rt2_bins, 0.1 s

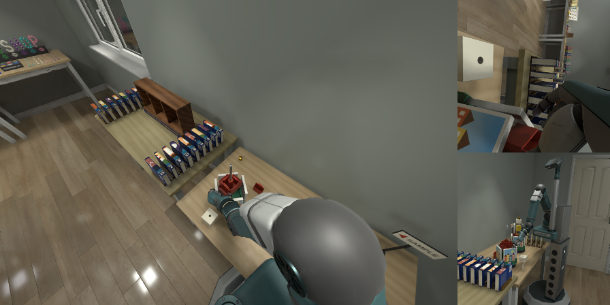R 135 510 201, 57 45 -68, -61 79 1, 44, tips 15 6 124, 15 87 125, 6 43 74. Base. Head 55 50. Camera -16 236 873, 37 52 -77, 81 -58 0

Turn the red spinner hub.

0 124 132 127 124 129 130 140 128 128 128 128 128 128 128 128 128 128 128 128 128 128
